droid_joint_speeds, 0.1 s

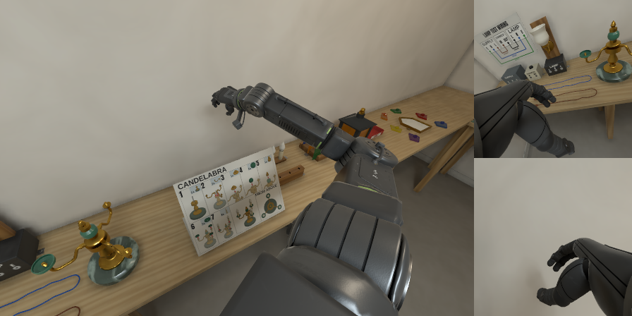R joints -12 71 24 102 46 -38 4, 538 -551 1253, 50 -38 -78, 86 14 48, 37, tips 13 15 104, 20 64 106, 5 64 105, -9 34 55, -18 33 50. L joints 3 96 -32 132 45 -31 71, 403 302 1096, 0 -28 -96, -100 -1 0, 65, tips 13 -1 104, 20 -78 106, 5 -78 105, -8 -34 55, -18 -33 50. Torso joints 915. Base. Head -53 41. Camera 104 -65 1593, 45 -60 -66, -79 -61 0

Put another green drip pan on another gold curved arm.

[0.04, 0.03, -0.06, -0.02, -0.01, 0.02, 0.03, 0.55, 0.000, 0.000, 0.000, 0.000, 0.000, 0.000, 0.000, 0.000, 0.000, 0.000, 0.000, 0.000, 0.000, 0.000, 0.000, -0.01, -0.03, 0.03, -0.03, 0.05, -0.02, -0.06, 0.19, 0.000, 0.000, 0.000, 0.000, 0.000, 0.000, 0.000, 0.000, 0.000, 0.000, 0.000, 0.000, 0.000, 0.000, 0.000, 0.000, -0.207, -0.225, 0.47, 0.00, 0.00]
